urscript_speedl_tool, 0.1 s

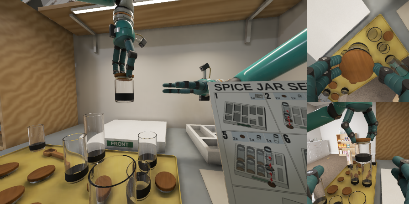R 62 -24 341, -99 -1 -14, -14 1 99, 120, tips 0 -69 146, 12 68 147, -12 68 147. L -93 -65 336, -2 100 3, 61 4 -79, 51, tips 0 33 144, 12 -35 146, -12 -35 146. Base. Camera 235, 0 8 100, 100 0 0

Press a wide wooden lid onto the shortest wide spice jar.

speedl(in_tool([0.000, 0.000, 0.000, 0.00, 0.00, 0.00]), a=5) # right
rq_move(13) # right
set_thumb([0.000, 0.000, 0.000]) # right
set_index([0.000, 0.000, 0.000]) # right
set_middle([0.000, 0.000, 0.000]) # right
speedl(in_tool([0.202, 0.156, -0.012, 0.00, 0.00, 0.00]), a=5) # left
rq_move(182) # left
set_thumb([0.000, 0.000, 0.000]) # left
set_index([0.000, 0.000, 0.000]) # left
set_middle([0.000, 0.000, 0.000]) # left
set_base([0.000, 0.000, 0.00])
